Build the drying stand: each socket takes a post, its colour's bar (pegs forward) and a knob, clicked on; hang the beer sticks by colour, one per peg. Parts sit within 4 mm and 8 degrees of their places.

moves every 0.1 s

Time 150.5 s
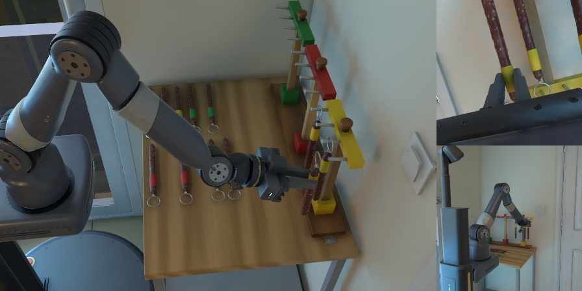C548 R553704407593534511488500599017e444620413

R501499500
R509500501500500499500
R518501503
R522504503
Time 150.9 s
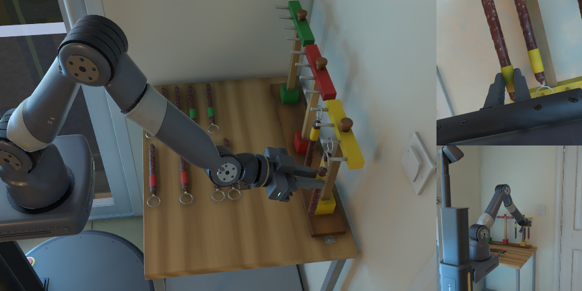C548 R559705408594533511488500599017e447622413

R521505503
R514507502
R506507501500500500512
R501504500
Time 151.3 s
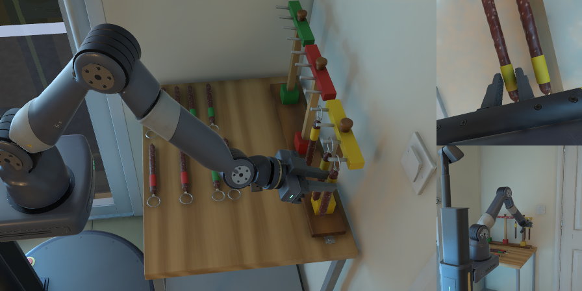C548 R564708409593534511488500599028e452626413

hold
hold
hold
hold
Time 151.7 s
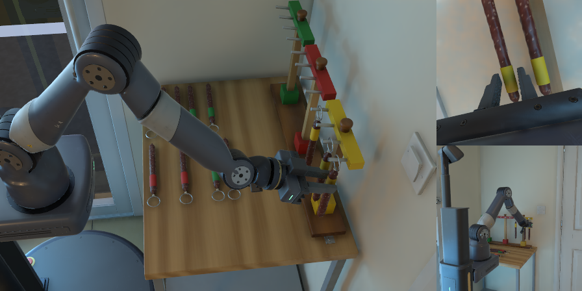C548 R564708409593534511488500599029e453627413

hold
R485494498503500501500
R470490498507499502500
R464489501512499504500
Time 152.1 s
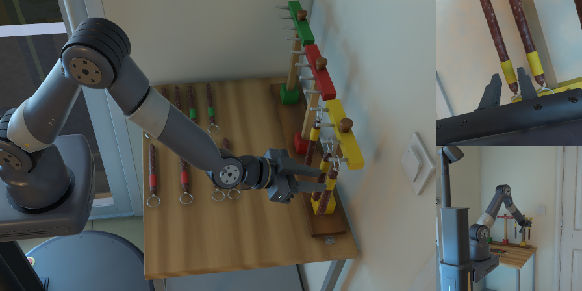C548 R556706408593535514488492599029e448623412

R465493506516498505500
R467497513517498506500
R469501519517498508500
R472505523516498508500
